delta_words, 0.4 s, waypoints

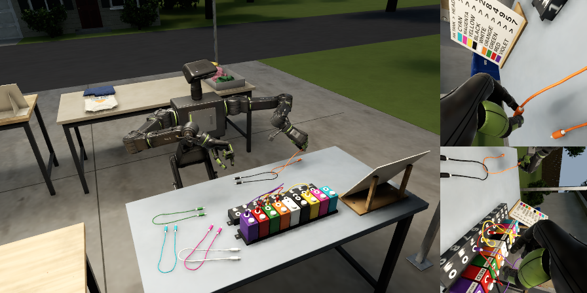R 8 704 1094, 40 72 -57, 82 0 57, 13, tips 15 27 124, 15 67 125, 6 43 74, -10 40 66, -22 39 59. L 421 822 1414, 43 83 34, -63 1 78, 1, tips 15 -35 124, 16 -58 126, 7 -45 64, -10 -43 57, -22 -42 52. Base. Camera 935, -2 49 87, 100 4 0

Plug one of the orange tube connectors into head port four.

R right 0 tipaway 0t500500500i500500500m500500499r500500500l501500499 L left 26 up 90 near 29 tipnear 6 ccw 10 tipleft 7 close 1t501492498i501508497m500500499r500501499l500500500 B500500500
